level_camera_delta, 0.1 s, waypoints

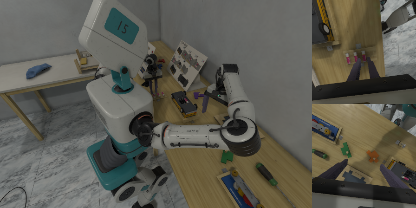R 274 573 555, 0 100 0, -61 0 79, 128. L -48 693 968, 0 100 0, -95 1 -31, 25. Base. Camera 1506, -3 65 76, 100 5 0

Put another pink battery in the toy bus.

R500500500 L501524492500499499500 B500500500
